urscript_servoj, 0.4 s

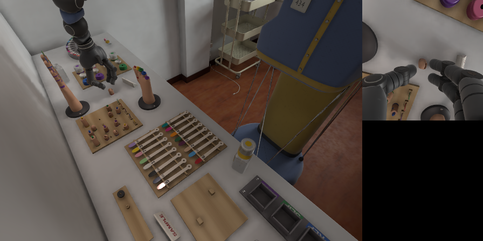R joints 114 46 -131 91 -71 16 -71, 797 -461 850, -7 -4 -100, -93 -37 8, 22, tips 0 -23 177, 15 22 178, -15 22 178. Torso joints 615. Base. Camera 853 332 1365, -32 -58 -75, -85 53 -5
servoj([1.9897, 0.8070, -2.2925, 1.5883, -1.2360, 0.2847, -1.2341])
rq_move(218)
set_thumb([0.000, -0.023, 0.177])
set_index([0.015, 0.022, 0.178])
set_middle([-0.015, 0.022, 0.178])
set_torso([0.615])
set_base([0.000, 0.000, 0.0000])

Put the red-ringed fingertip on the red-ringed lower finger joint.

servoj([1.9705, 0.8454, -2.2651, 1.6004, -1.2139, 0.2555, -1.5261])
set_thumb([0.000, -0.023, 0.176])
set_middle([-0.015, 0.021, 0.178])
set_torso([0.614])
set_base([0.000, 0.000, 0.0001])
